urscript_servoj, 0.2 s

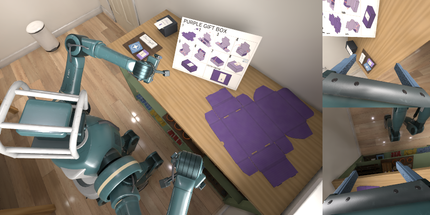R joints 30 119 0 122 -51 102 -151, 256 -375 1030, 0 0 -100, 0 100 0, 110. L joints 135 11 -110 93 -85 94 -1, 497 73 1047, 53 39 -75, -77 -15 -62, 110. Torso joints 250. Base. Camera 198 -402 1698, 23 40 -89, 73 -67 -11
servoj([0.5267, 2.0698, 0.0026, 2.1336, -0.8867, 1.7781, -2.6414]) # right
rq_move(0) # right
servoj([2.3584, 0.1856, -1.9278, 1.6260, -1.4871, 1.6353, -0.0099]) # left
rq_move(0) # left
set_torso([0.250])
set_base([0.000, 0.000, 0.0000])

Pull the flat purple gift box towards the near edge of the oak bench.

servoj([0.5229, 2.0695, 0.0037, 2.1321, -0.8873, 1.7773, -2.6421]) # right
servoj([2.3570, 0.1843, -1.9285, 1.6236, -1.4874, 1.6350, -0.0111]) # left
set_base([0.025, -0.032, -0.0137])
